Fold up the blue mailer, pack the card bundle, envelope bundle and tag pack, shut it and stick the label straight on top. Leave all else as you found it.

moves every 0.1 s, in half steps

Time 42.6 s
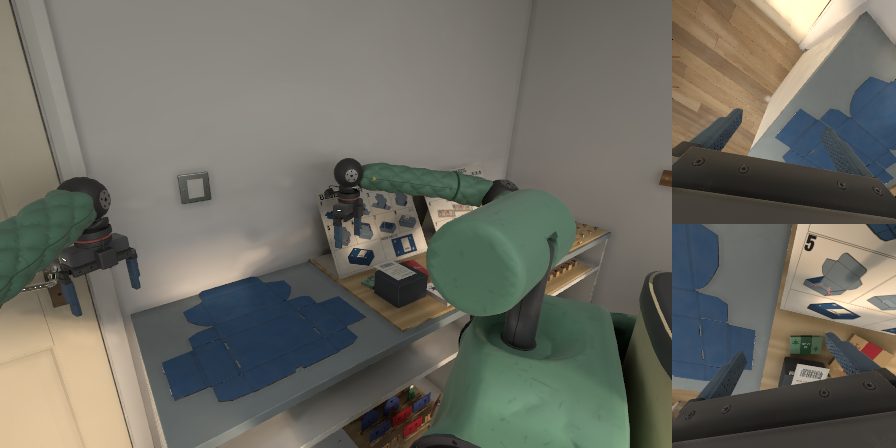C520 R504612513500600500551500586110e628580525 L375602411500600500551500586110e395567288

R501496497 L501498497
R501494497 L501494497
R501486497e490484502 L501486497e497494512
R501474497e490470502 L501474497e497482512
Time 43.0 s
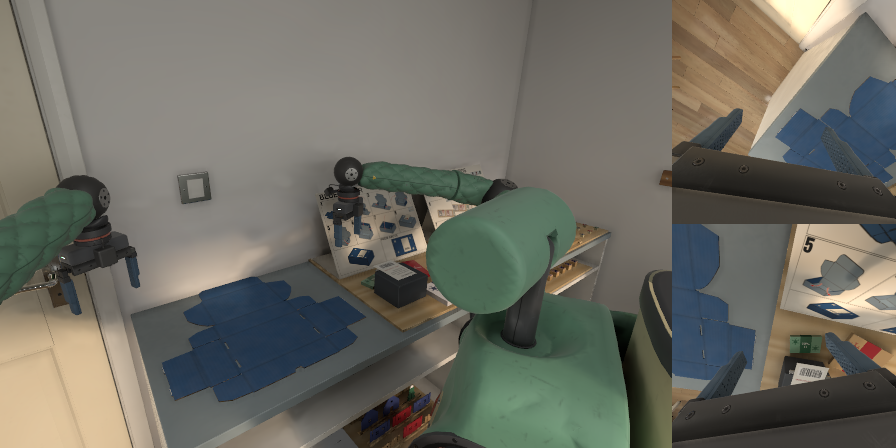C520 R504610513500600500551500586110e628579525 L375600412500600499551500586110e395566288

R500462496e490458502 L503462496e497470512
R502456495e490454502 L502456495e499464512
R501446497e489450501 L501446497e500460513
R501446497e489450501 L501448497e498462514
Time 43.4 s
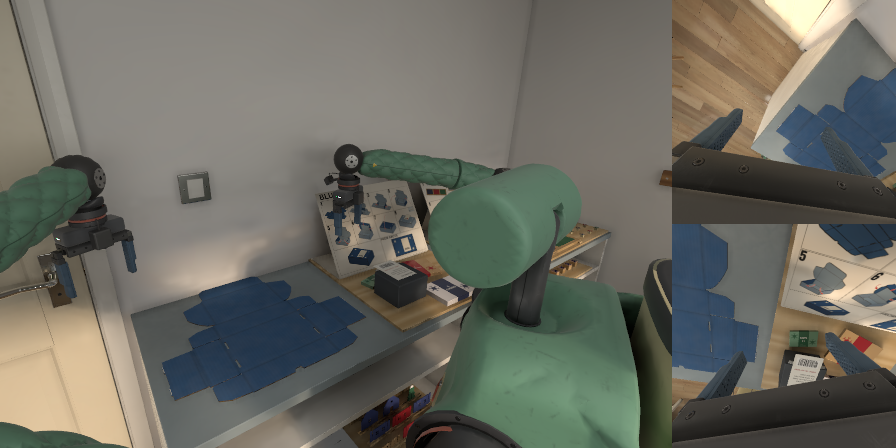C520 R504600513500600500551500586110e628570525 L375590412500600500551500586110e395557288

R501452497e490452502 L501454497e498466514
R501456497e490454502 L501458497e497466512
R501458497e490456502 L501458497e497466512
R501456497e490454502 L501456497e497464512
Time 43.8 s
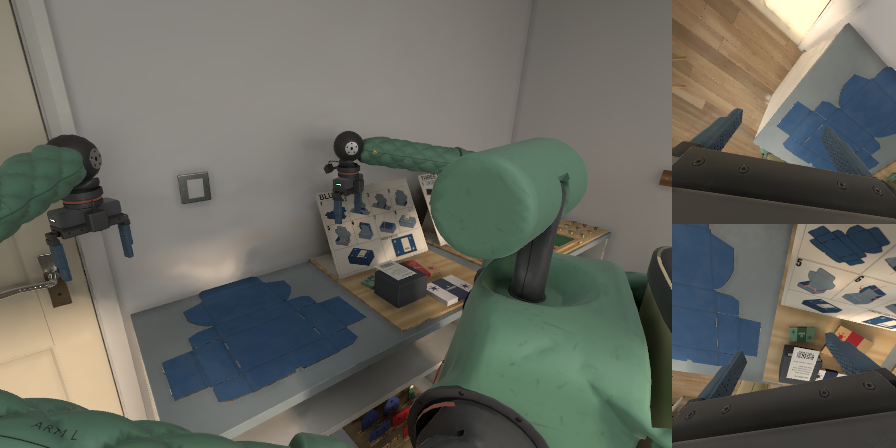C520 R504591513500600500551500586110e628562525 L375582412500600500551500586110e395549288

R501454497e490452502 L501454497e497462512
R501452497e490448502 L501454497e497460512
R502450495e489448501 L501452497e497460512
R500450496e489448501 L501452497e497460512
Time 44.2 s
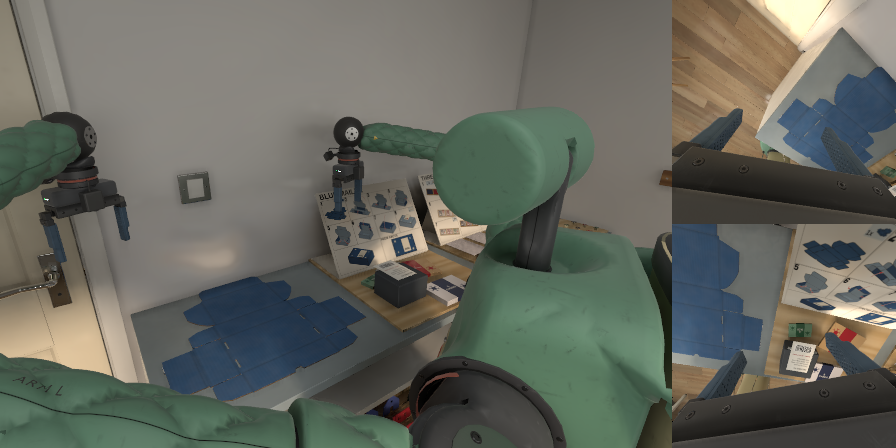C520 R504581513500600500551500586110e628552525 L375572412500600500551500586110e395539288

R501456497e490452502 L502456495e497462512
R501454497e490450502 L500454496e497460512
R503452496e489448501 L501452497e498460514
R501454497e489450501 L501454497e498464514
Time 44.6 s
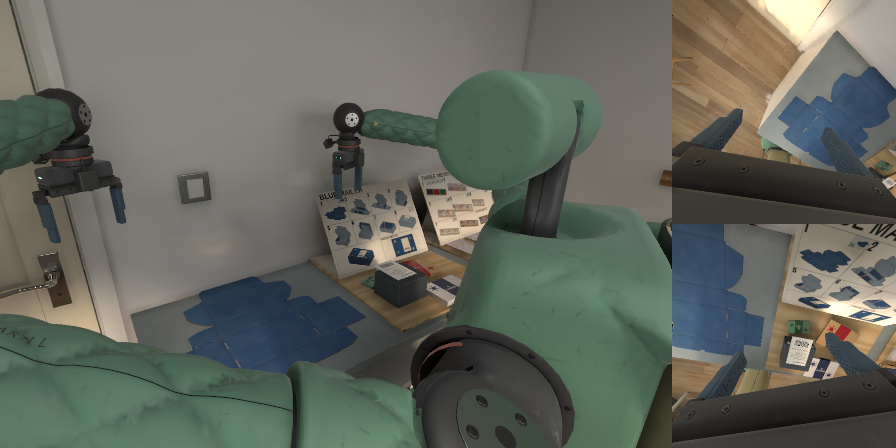C520 R504572513500600500551500586110e628542525 L375562412500600500551500586110e395529288

R501458497e488456503 L503460496e497468512
R500456496e488452503 L501458497e497464512
R500458496e490450502 L501460497e497464512
R501466497e490454502 L500466496e497466512
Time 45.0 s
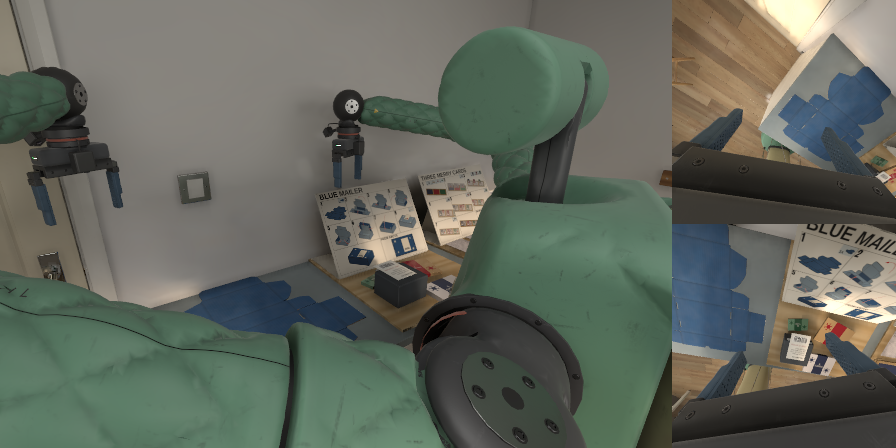C520 R504564513500600500551500586110e628533525 L375554412500600500551500586110e395520288

R503476496e490466502 L502476495e497480512
Le497496512
hold
L499496498
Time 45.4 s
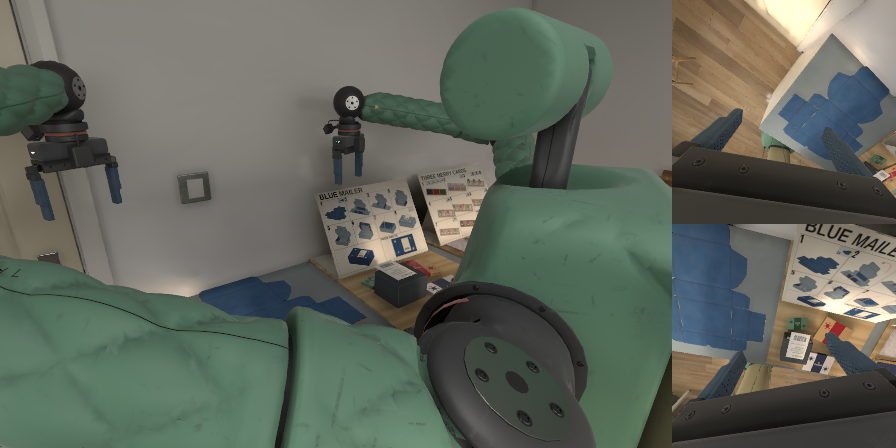C520 R504562513500600500551500586110e628530525 L375552412500600500551500586110e395517287

hold
hold
hold
B496501494
B489504482
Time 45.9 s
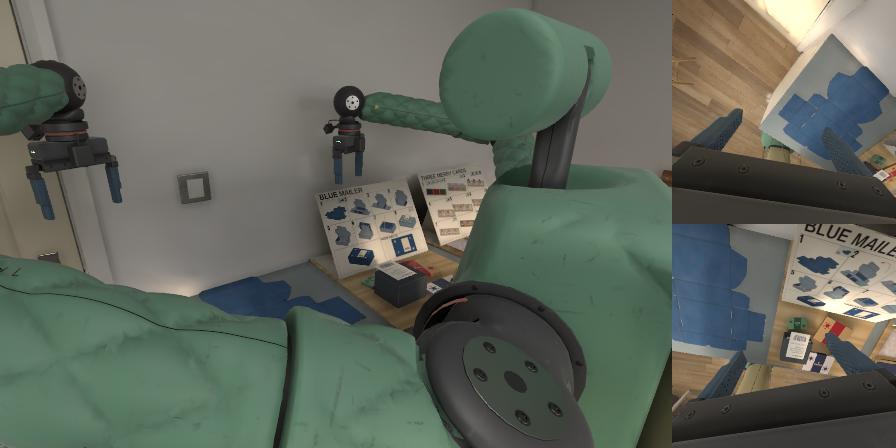C520 R506562513500600500552500585110e630530524 L376553413500600500552500585110e395517288

R505494496 B481508469
B473511457
B467513446
B461516435
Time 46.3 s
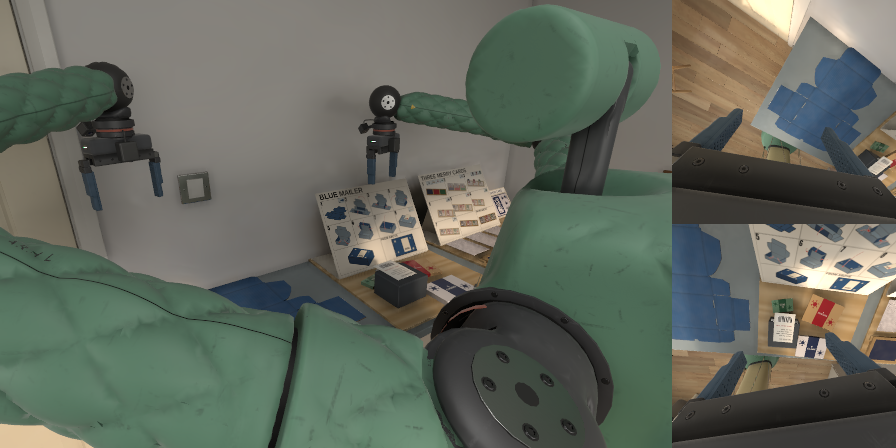C520 R535562510500600500562500578110e660531505 L394552426500600500562500578110e397517300

B458517430
B455519425
B454519424
B456518427
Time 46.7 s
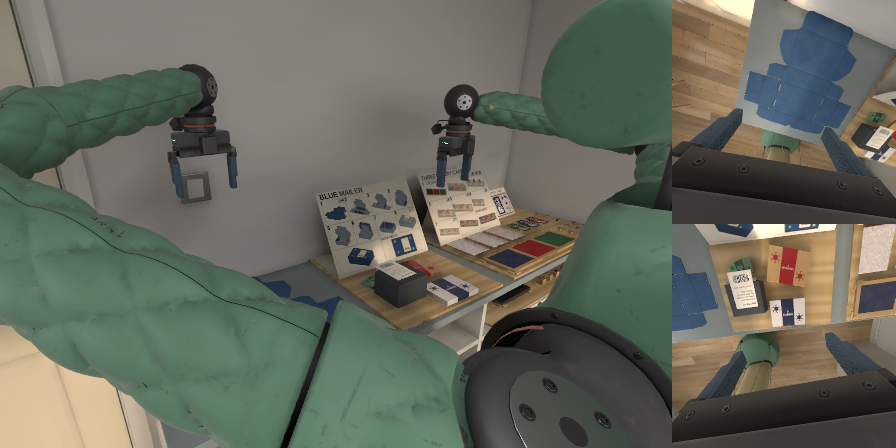C520 R584562496500600500578500563110e704530465 L428552445500600500578500563110e404517321

B458518430
B462516437
B467513446
B474510458
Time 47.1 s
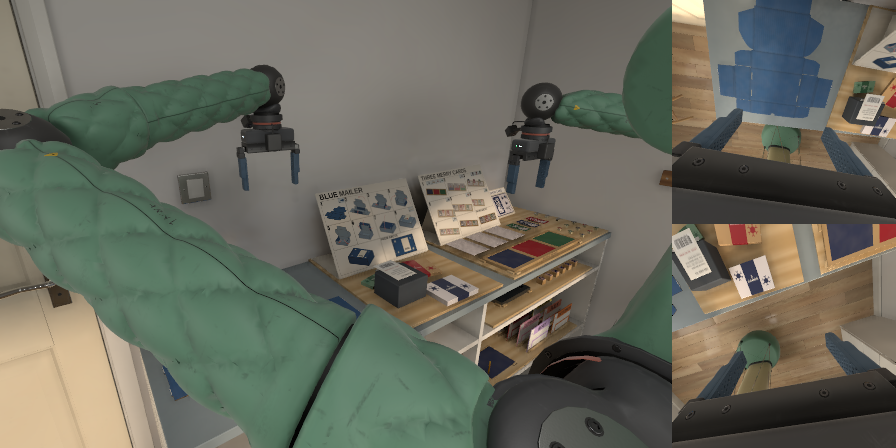C520 R623562476500600500588500547110e735530424 L460552455500600500588500548110e413517339

B482507470
B491503484
hold
hold
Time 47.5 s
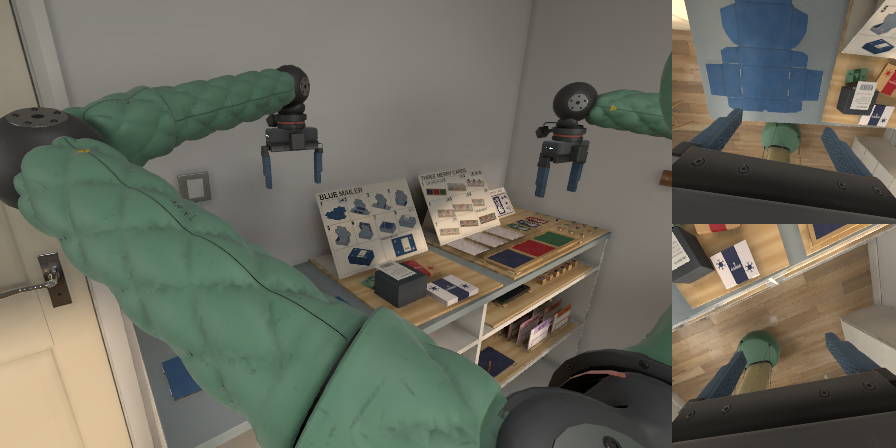C520 R634562469500600500591500542110e743529410 L470552457500600500591500542110e417517344

hold
hold
R502494490 L502492490 B500500500
hold
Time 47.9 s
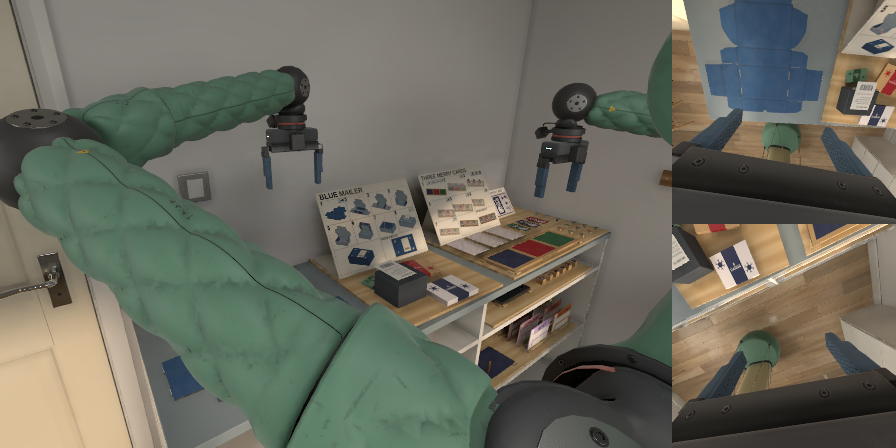C520 R634562469500600500591500542110e744530409 L471552457500600500591500542110e417517343

R494498496
R486498498497502504500
R476500496497504508500
R472500491496506511500
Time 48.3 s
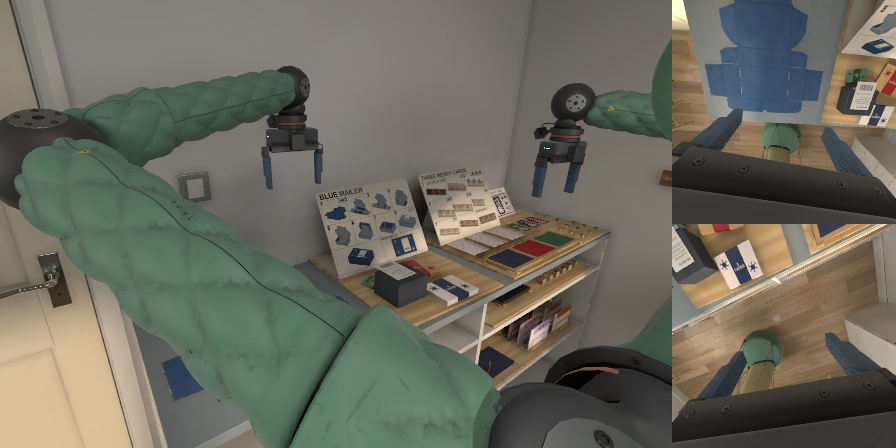C520 R631562469497600498591503541110e743529410 L470553458500600500591500542110e417517344

R464500489494510512500
R456498486493512514500
R446498484493512517500
R439498483490514520500
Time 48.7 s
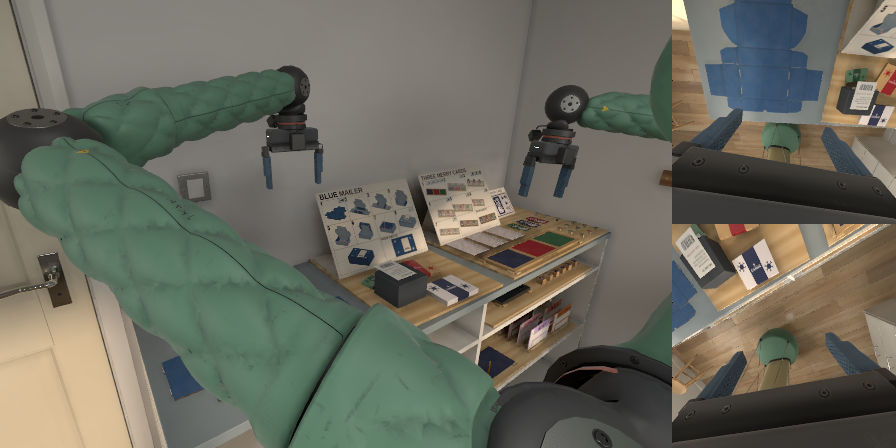C520 R622563466487599494593515533110e741528412 L471552457500600500591500542110e417517344

R431498482487516524500e476482520
R426496480483520526500
R418492477482524526500
R413488475477526526500
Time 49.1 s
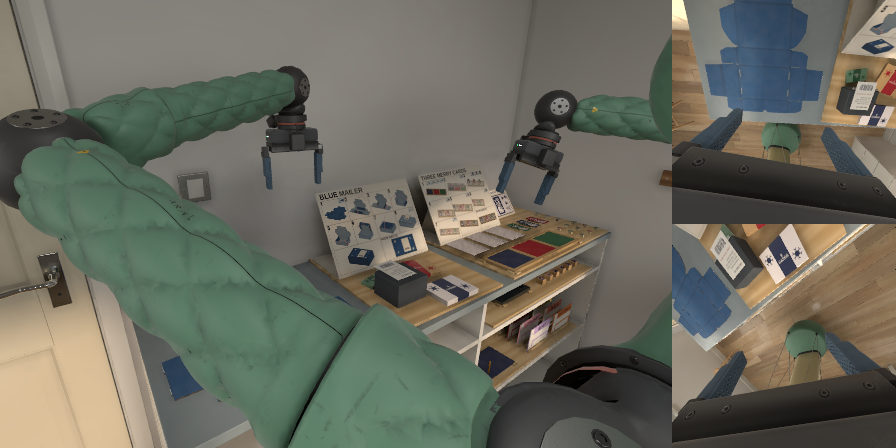C520 R606563463468594486593534516110e737526416 L470552457500600500591500542110e417517344

R408484473473528528500
R401480474468530531500e466488532
R399476473464532531500
R398472476460536528500
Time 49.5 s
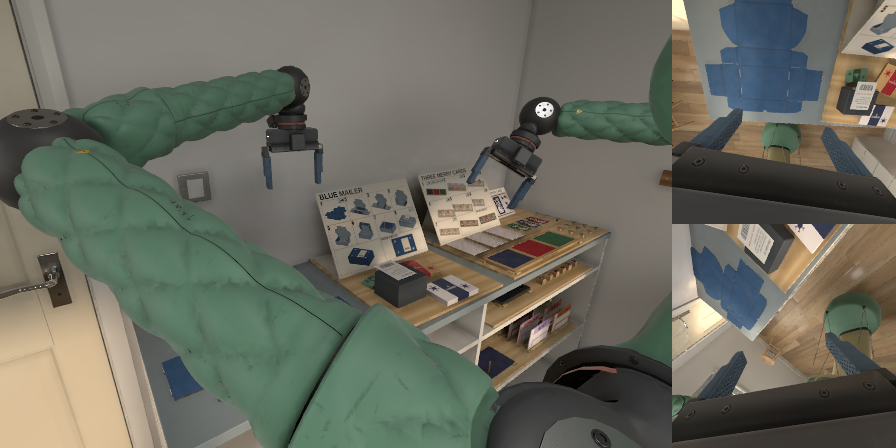C520 R585559458445580476584553486110e732524421 L470552457500600500591500542110e417517344

R397468478456538528500
R397462483451540528500
R398460491444542527500
R399460497440544527500
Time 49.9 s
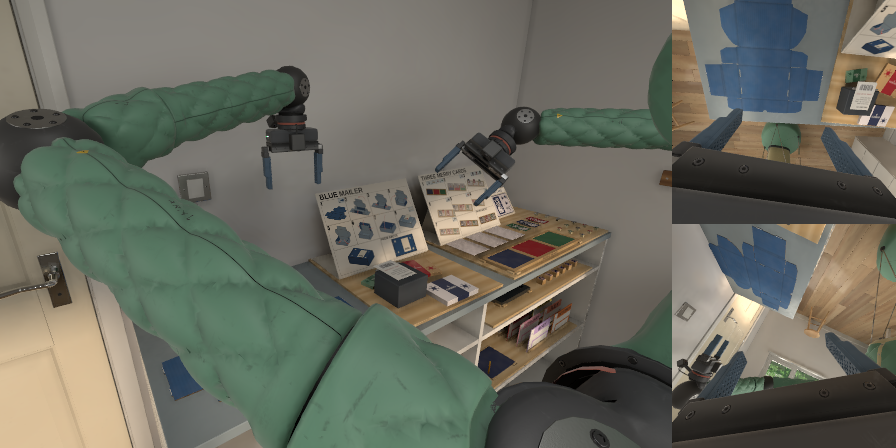C520 R563552455424557470562553443110e724523428 L470552457500600500591500542110e417517344

R402462504436546524500
R403462511431546522500
R410466521427546519500
R414474530423548519500
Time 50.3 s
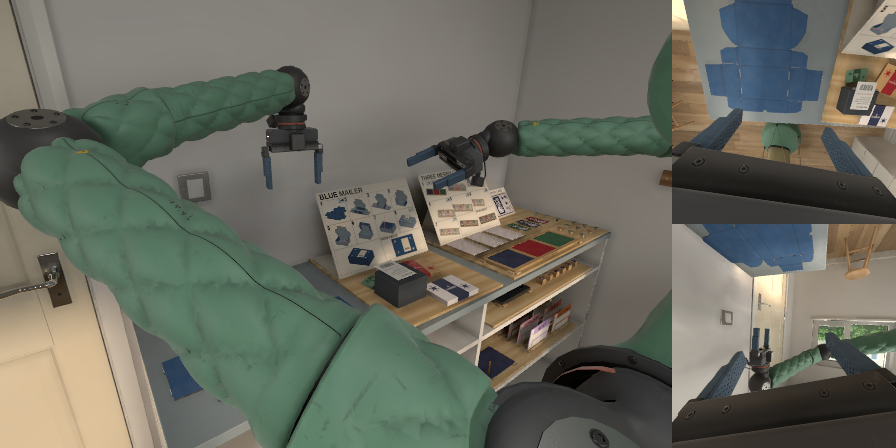C520 R543545458408530477530521407110e715524435 L470552457500600500591500542110e417517344

R420484540417550517500
R427498548416550515500
R434510551414550514500
R442526554413550513500
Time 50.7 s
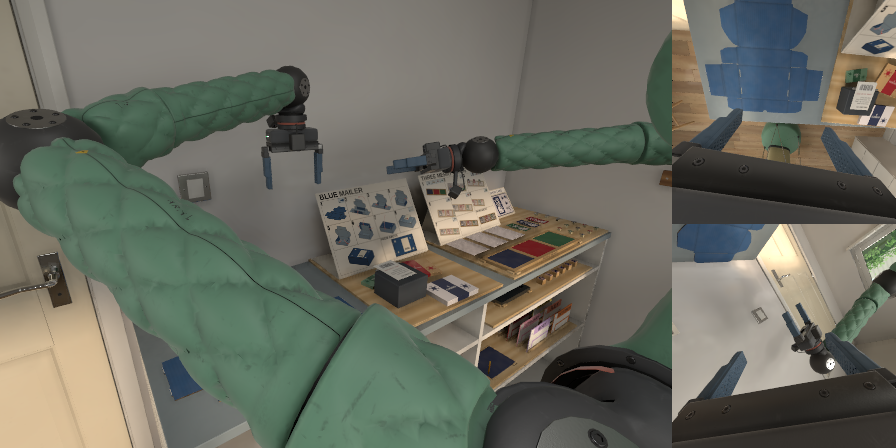C520 R527545469401512500495462408110e705527443 L470552457500600500591500542110e417517344

R449542555414550510500
R457558554412552506500
R467570547414552505500
R473584542414554505500
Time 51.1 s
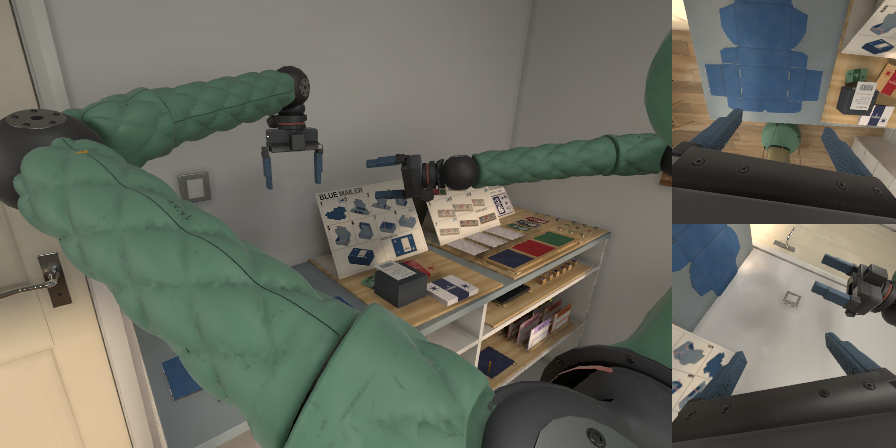C520 R517557481406516529472415456110e694533450 L470552457500600500591500542110e417517344

R481592535414556505500
R488592526416556505500
R494586516419556503500
R499578507422558504500
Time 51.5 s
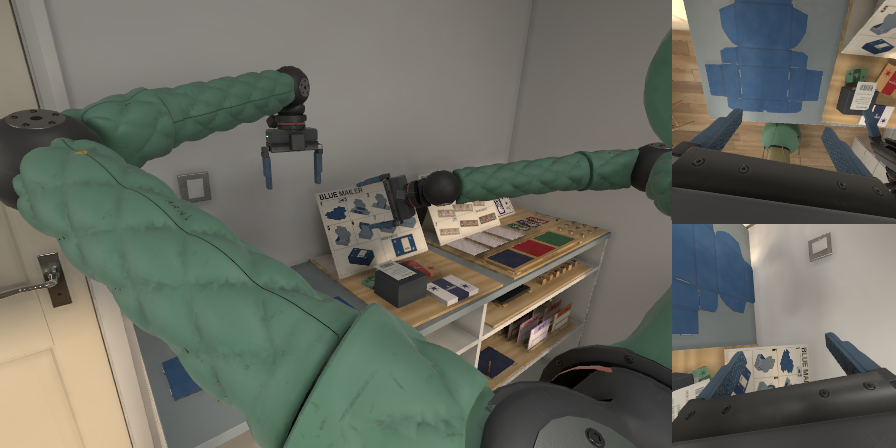C520 R515577488421538548472408527110e684543456 L470552457500600500591500542110e417517344

R501570497424560503500e437542526
R504560489428560503500e438544523
R505550482433558503500e441538519
R509542476438558501500e444540518 L501498497
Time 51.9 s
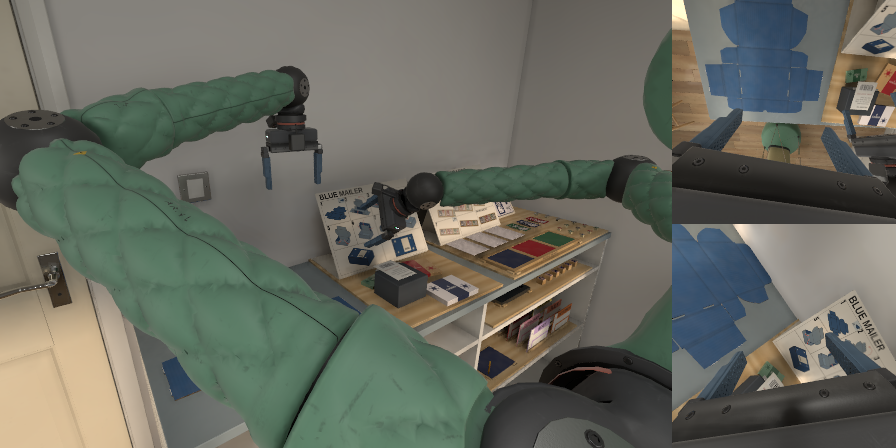C520 R515591486442564551499437578110e674551461 L470553457500600500591500542110e417517343

R510534469444556498500e448538516
R511530464448550498500e451538512
R512526461452550496500e454536511
R513520458456546492500e454536511
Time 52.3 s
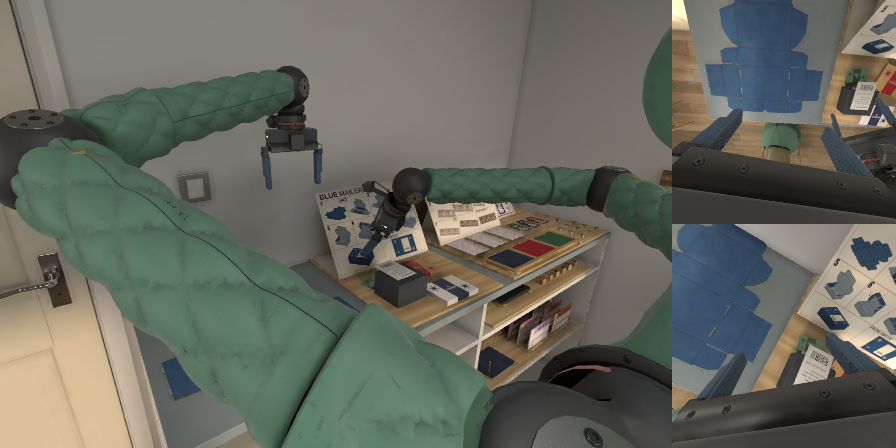C520 R518598479461583540534472590110e665557463 L470552457500600500591500542110e417517343

R515518453458544491500e453536509
R516510455464540489500e459530506
R517510457467536487500e461540505
R515502457470534488500e467532505
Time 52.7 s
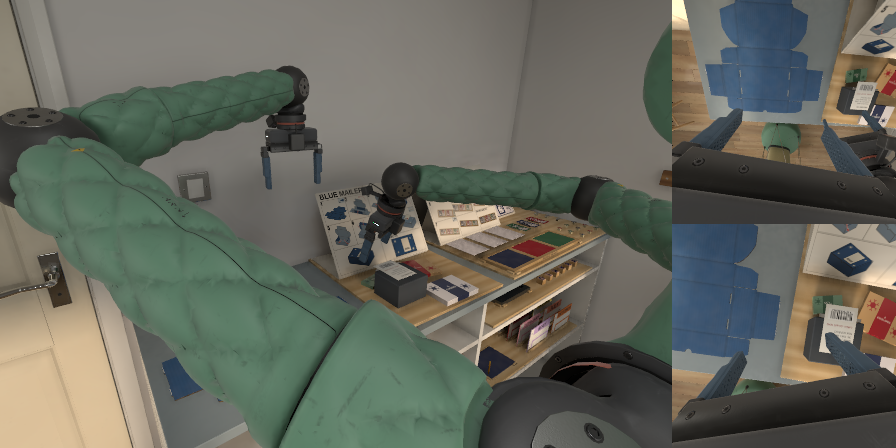C520 R521602470479595524559493580110e658563464 L470552457500600500591500542110e417516343

R516504459474530488500e470534503
R515496466479526488500e472528502
R515496466481522487500e472522502
R514498469483518488500e474526501
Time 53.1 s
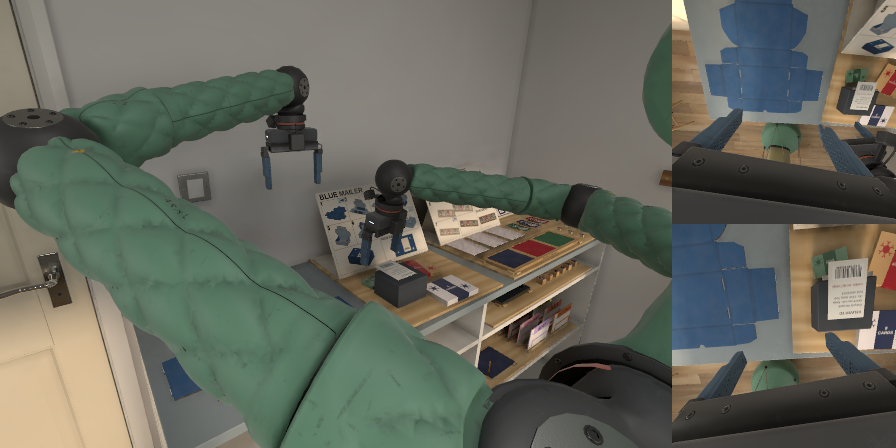C520 R524603462491599510574500567110e653568465 L470553457500600500591500542110e417517343

R511494477487516491500e480524500
R510494480489514492500e480518500
R509496482489510492500e480518500
R507494488493508494500
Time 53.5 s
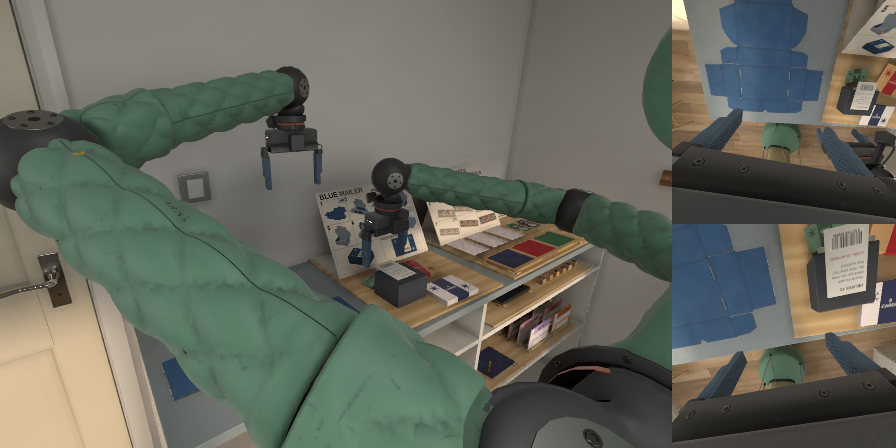C520 R526602458498600502581500559110e650572465 L470553457500600500591500542110e417517343

R505494491496504497500
R504496494499502498500
hold
hold
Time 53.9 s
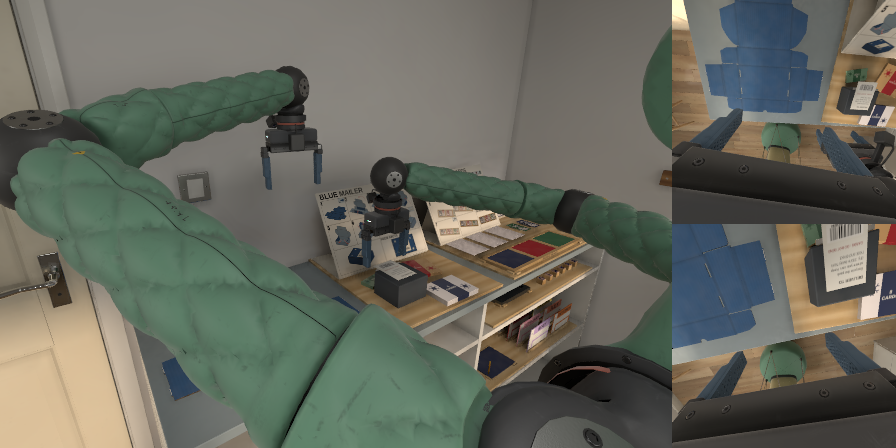C520 R526602457500600500582500557110e650572465 L470553457500600500591500542110e417517343

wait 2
R504496498
R504494498
R503494496
hold
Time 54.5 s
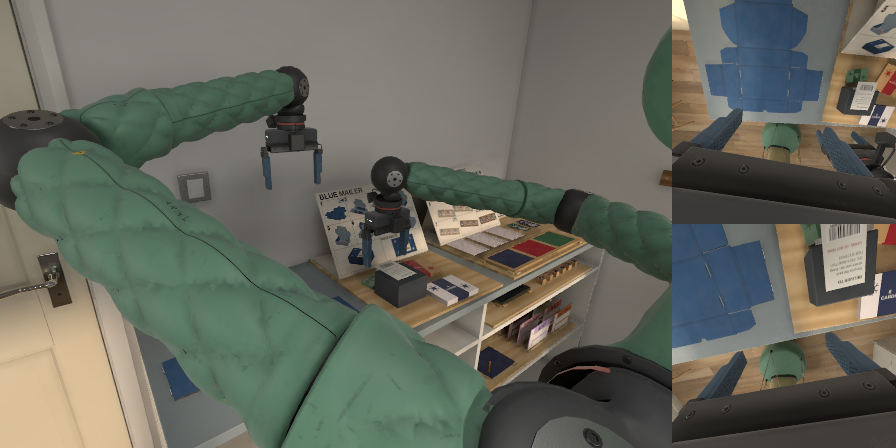C520 R527601457500600500582500557110e650572465 L470553457500600500591500542110e417517343

hold
hold
R479514517500500500486 L491526495502514499497
R453534536500500500463 L480558492506530499492
R430550549 L466588489510542498500e470562483
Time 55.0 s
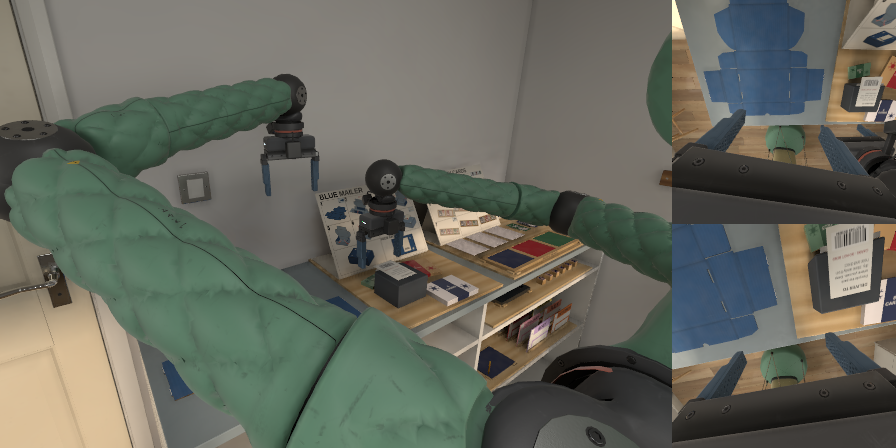C520 R522605461500600500582500557103e645573465 L468559456500600502595499532102e414521341

R418556556500500500460 L461602488510548498495e466568476
R414560561500500500470 L459608484510552498500e466578474
R414560561501500502467 L462604485512554497495e469576473
R416560562 L465604486512554497500e474572473
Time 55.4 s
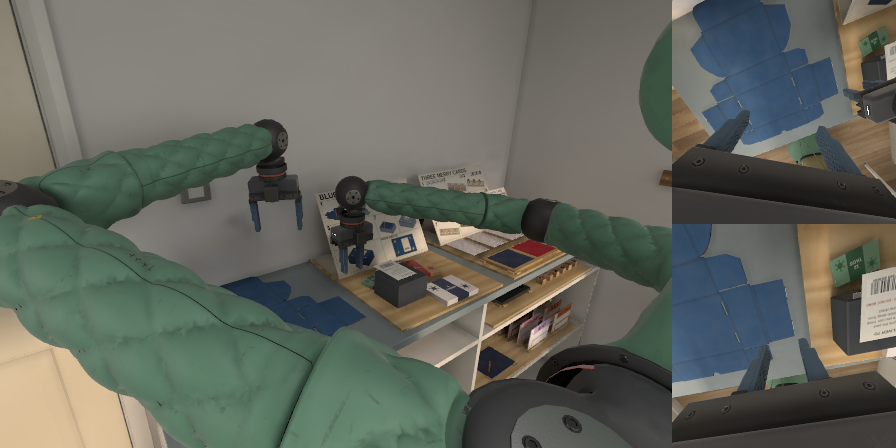C520 R503618474500600499582500557030e629578464 L459582454505600508600496494092e406535333

R419560563503500501480 L465608486512554497495e477574475
R422556559 L463608487510554498500e480574476
R429550551503498501490 L463606487510552498495e484574481
R445540542 L464606489512552497500e488570484
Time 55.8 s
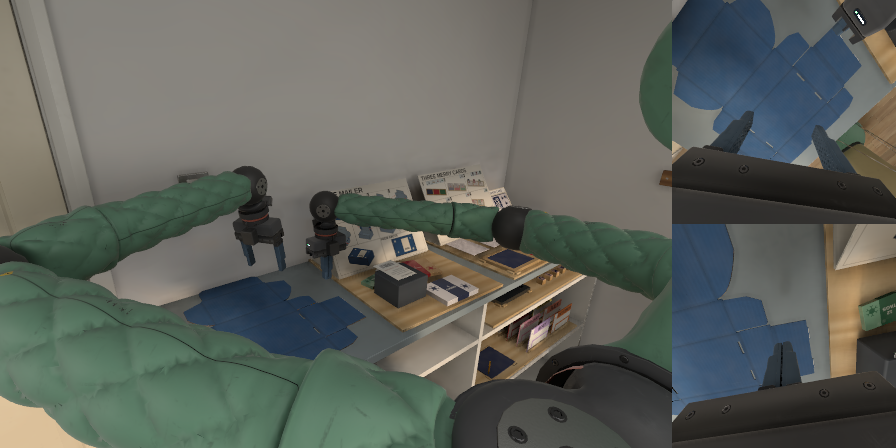C520 R486631487501600499582500557000e610581461 L450606452512599513589495455082e401550325

R462528531 L465604488512552497496e491564482
R481512516 L467594487511548499500e494558487
R497502504 L471584490509542500500e498554496
L479562492508534498500
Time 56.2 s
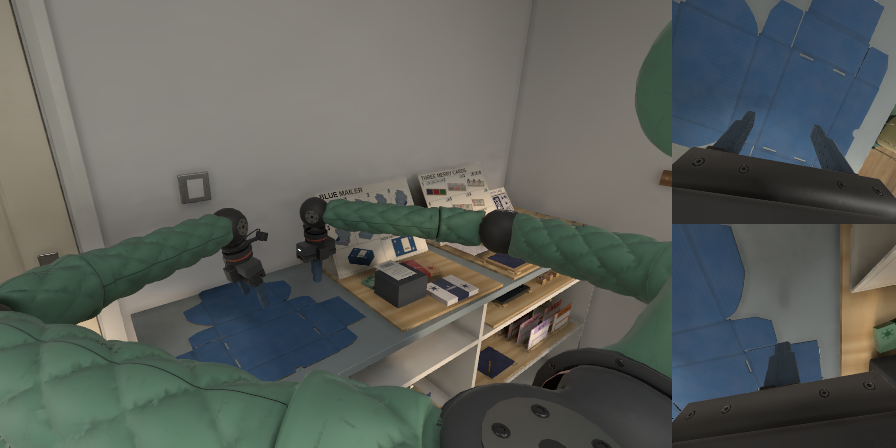C520 R480635491500600500582500558000e604582460 L442628450519597515567498425078e399561319

L485550492506524499500
L491526495504514500500
L499506498500504500497
L502496499500500500497
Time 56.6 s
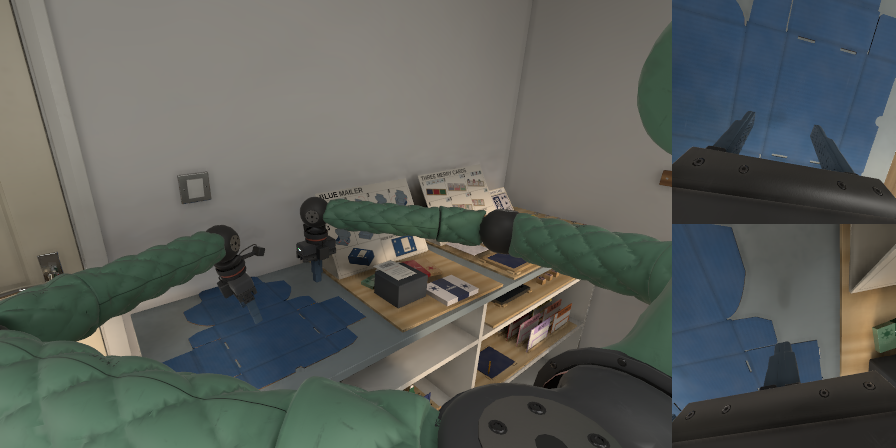C520 R480635491500600500582500558000e604583460 L440635448521597515557500418078e398565318

L502496499500500500497
L504496498
hold
hold
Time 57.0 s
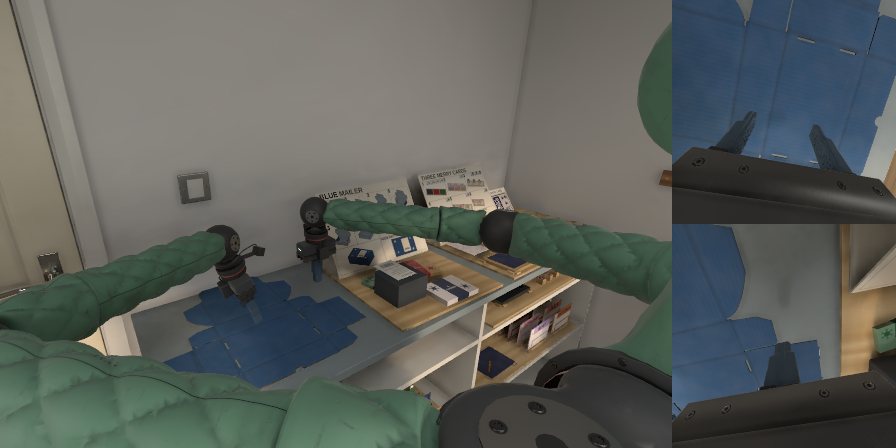C520 R480635491500600500582500558000e604583460 L440635449521597515557500418075e398565318

hold
L502496499
hold
L504492498
hold
L504494500
hold
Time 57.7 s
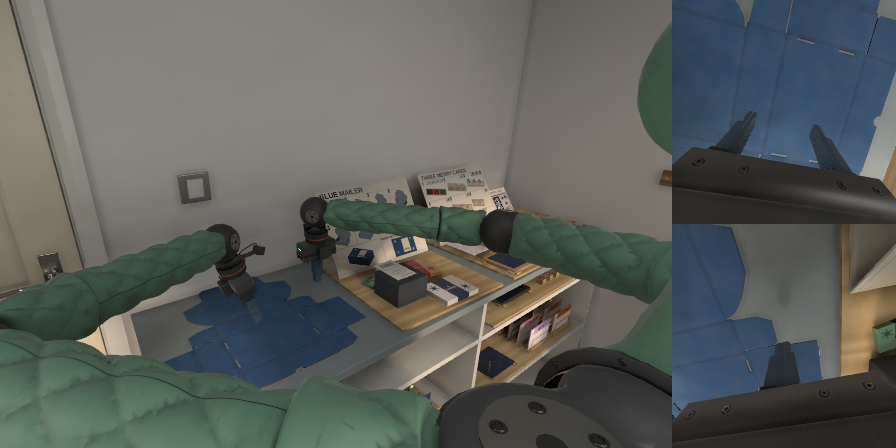C520 R480635491500600500582500558000e604583460 L440635449521597515557500418075e398565318

L504496498
R502498499 L504498498
R501520502 L511522504503500496500
R501548502 L519552511507500492500
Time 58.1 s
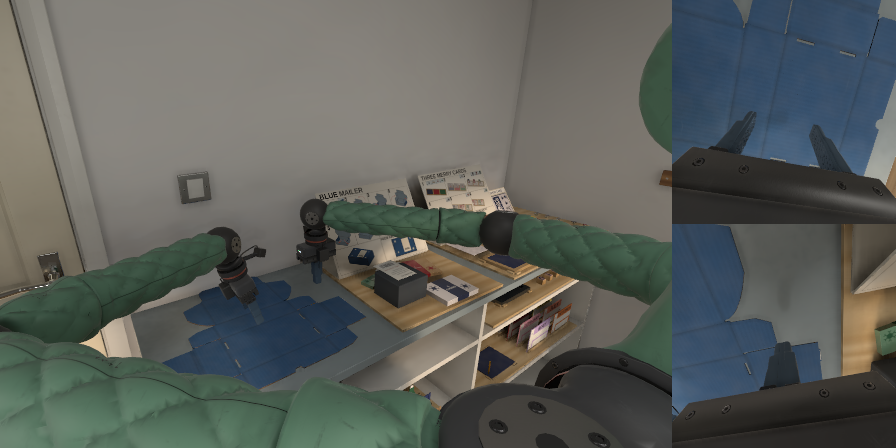C520 R480640491500600500582500558000e603585459 L442640450524596517557500418075e398569318

R501560502 L522562514506500490500e509542520
R499554503 L519552511506500493500e509534520
R501530502 L512532506505500496500e508526516
L506518499e506518517
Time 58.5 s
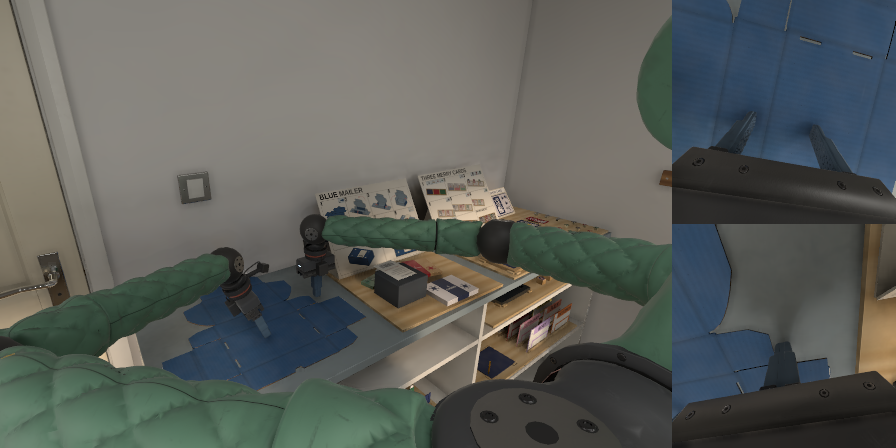C520 R480649492500600500582500558000e603589458 L444649452528594519557500418075e399572319

R504494498 L504506498
L504504498
L502508499
L502514499
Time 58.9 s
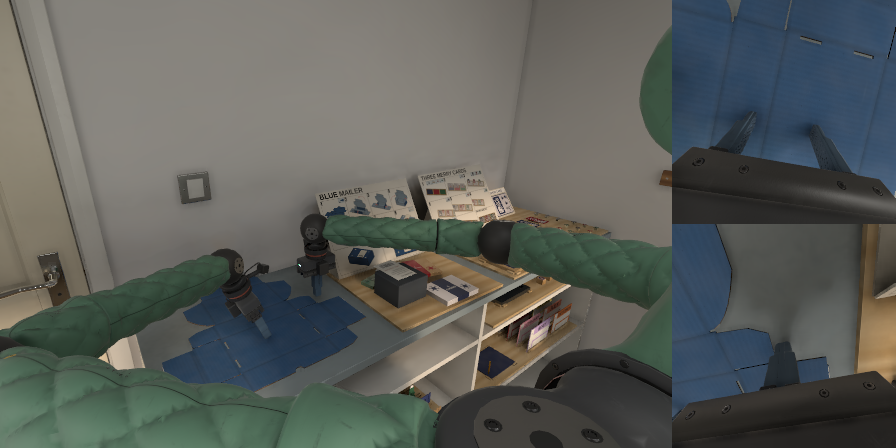C520 R480648492500600500582500558000e603589458 L444649451528594520557500418075e399573319

L502518499
L502522499
hold
hold
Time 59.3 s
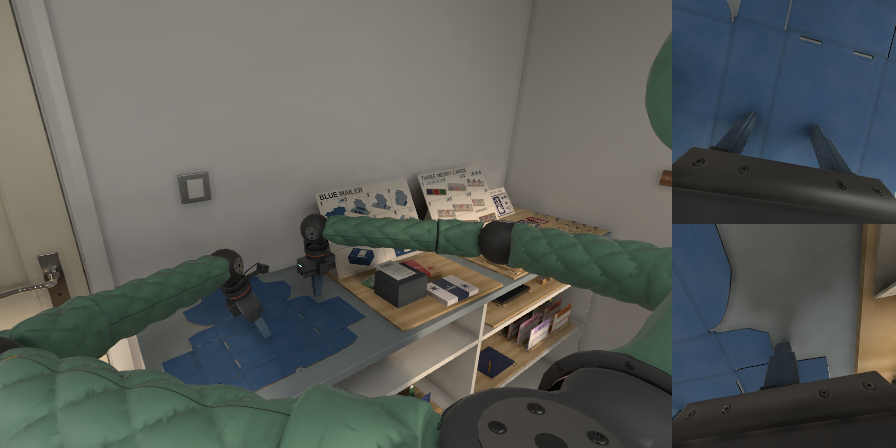C520 R480648492500600500582500558000e602589458 L444649451528594520557500418075e399573320

hold
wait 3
R502502499
R502508499
R499512498
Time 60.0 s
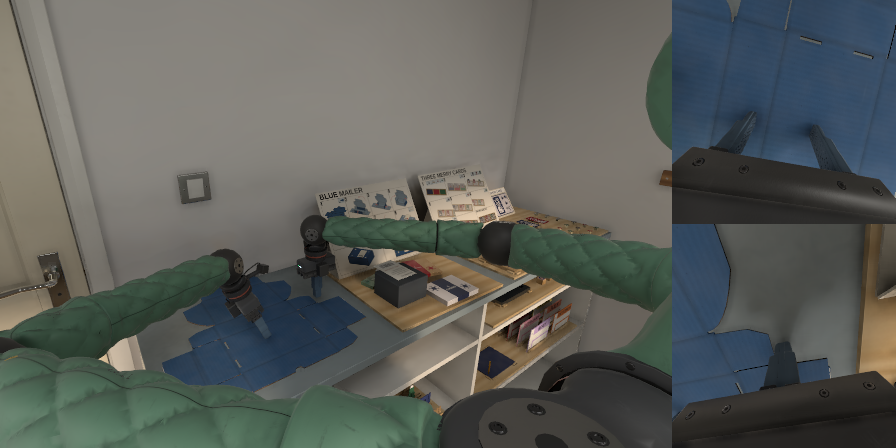C520 R480649492500600500582500558000e602590458 L444649451528594520557500418075e399573320

R499508498
R495502494
R492498493
R492498493
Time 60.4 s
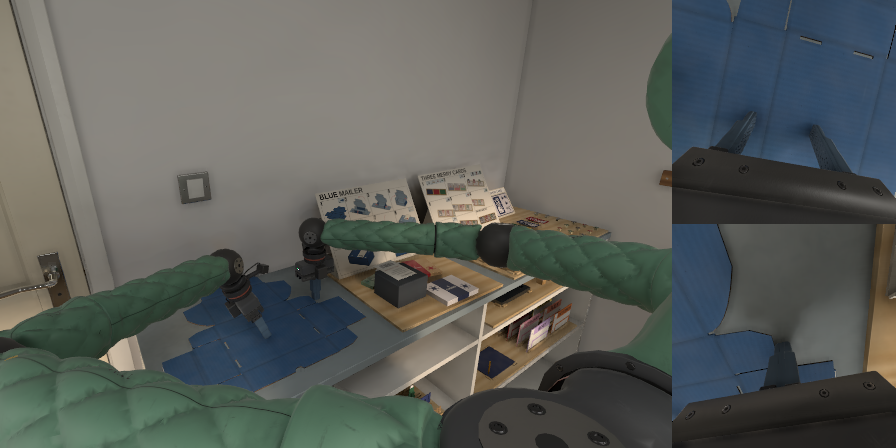C520 R478651491500600500582500558000e601591457 L444649452528594520557500418075e399573320

R496498495
R497492495499502503500 L504522498
R497488495496502506500e490498498
R497484495491500513500
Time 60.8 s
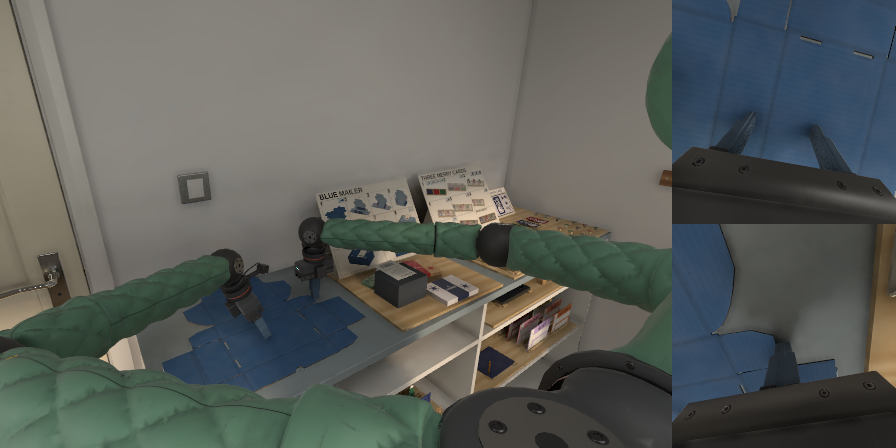C520 R478650491499600499582501557000e601590457 L444649452528594520557500418075e399573320

R496480495485498520500
R495480494483500524500
R492478493482500526500
R489476490482500526500
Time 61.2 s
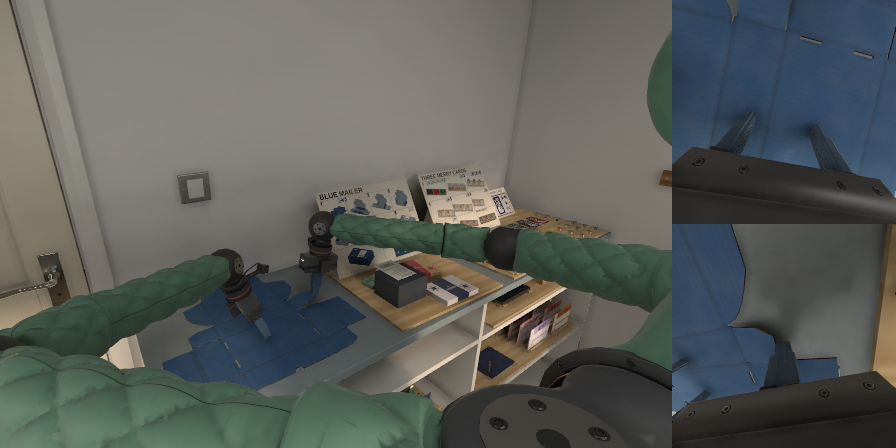C520 R477646490483598488580521556000e607594458 L444649452528594520557500418075e399573320

R485472487483500526500
R481472483490500516500
R475474481
R468474475503500496500
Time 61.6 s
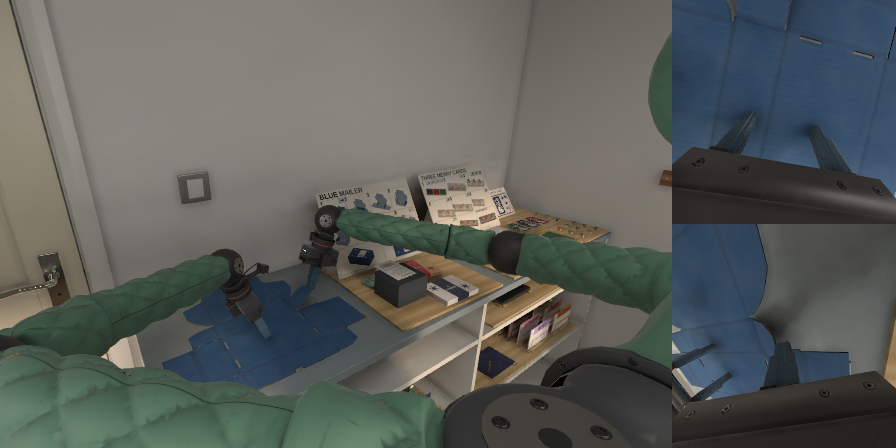C520 R474640488473594481577533554000e609596458 L444649452528594520557500418075e399573319

R467482473508500489500
R467492473514498482500e434466492
R468500475517498479500
R468494475516500477500
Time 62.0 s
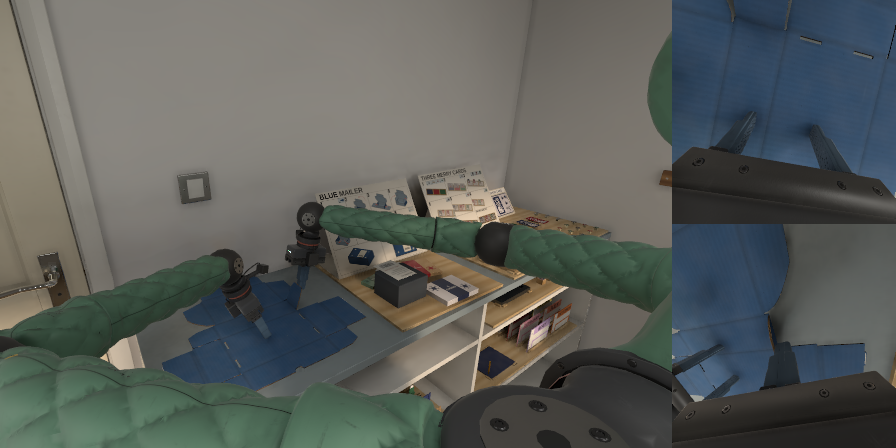C520 R467637483484598489580519557000e598589457 L444649452529594520557500418075e399573320

R467498473516500477500
R461508470515500480500
R459516469511500486500
R462528471507500492500
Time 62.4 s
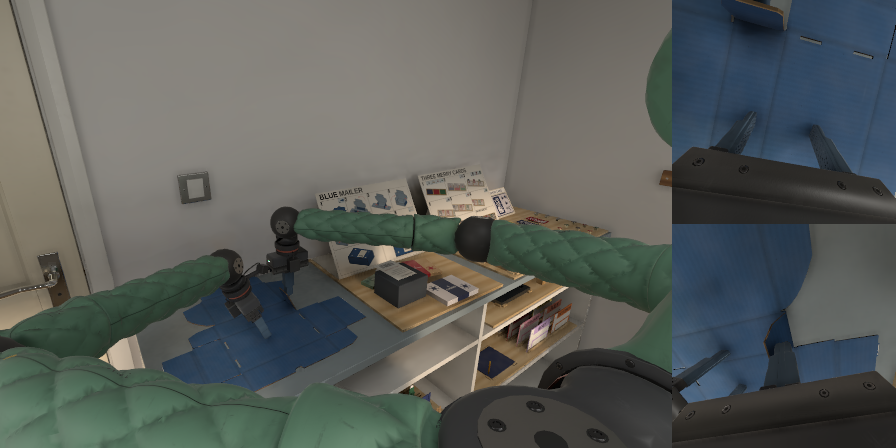C520 R459639477499600499582502557000e584585452 L444649452529594520557500418075e399573320

R471538476
R483542484e464518480
R491538491
R498522496 L504522498
